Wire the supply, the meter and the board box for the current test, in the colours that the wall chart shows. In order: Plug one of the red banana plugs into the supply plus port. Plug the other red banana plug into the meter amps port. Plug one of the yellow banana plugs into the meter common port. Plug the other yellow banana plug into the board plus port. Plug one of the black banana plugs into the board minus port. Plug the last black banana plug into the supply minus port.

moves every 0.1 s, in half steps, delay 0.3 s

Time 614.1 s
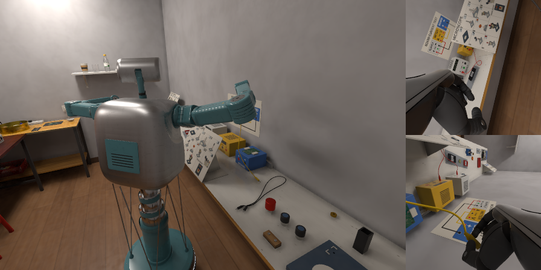C521 R568568531567567532456502590001t518535607i519556608m507545563e537541426 L362608619501594534400500503009t518470606i518436608m506456574e300560547

R462564565490490519500
R464568566488496517500
R467570567488498517500
R469572567488500517500
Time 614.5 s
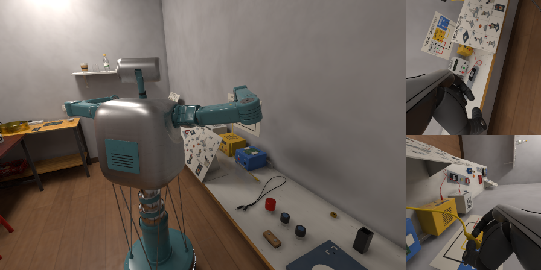C521 R559578543554576535445501583001t518535607i519556608m507545563e547547439 L362608619501594534400500503009t518470606i518436608m506456574e300560547

R468572565488500517500t500505498i501495498
R468572565488500517500
R470568563490500517500t500504498
R475558551491500514500
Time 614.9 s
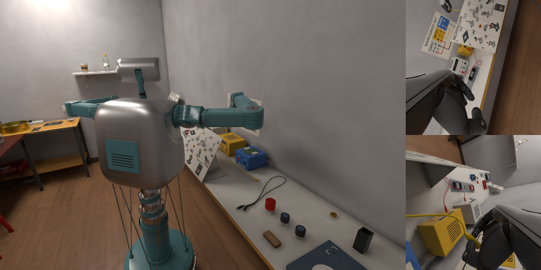C521 R552593557542586530442500581001t518535607i519556608m507545563e555560457 L362608619501594534400500503009t518470606i518436608m506456574e300560547

R482542537494500510500t501505498i501495497
R491522521497500505500t501504498
hold
hold
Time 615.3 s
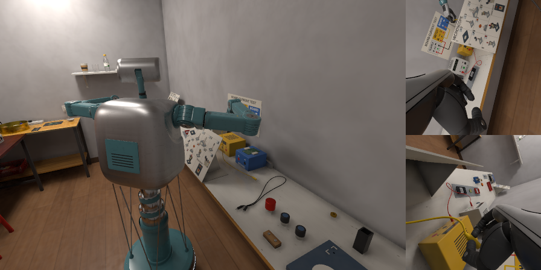C521 R544610572530593521442500581001t518535606i519556608m507545563e556573473 L362608619501594534400500503009t518470606i518436608m506456574e300560547

hold
hold
hold
hold
